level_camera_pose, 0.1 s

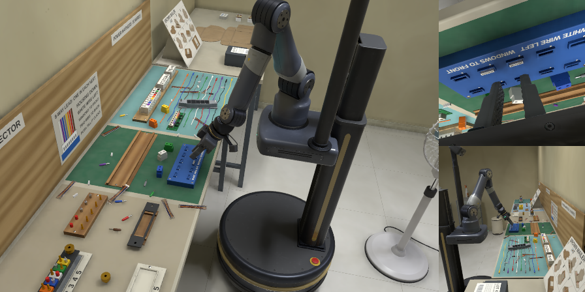R -25 861 1130, -55 83 11, -19 0 -98, 24. Base. Camera 922, 4 59 81, 100 -8 0
R494715532445583511481500402024 B500500500

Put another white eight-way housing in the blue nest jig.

R493707542445582514477501403024
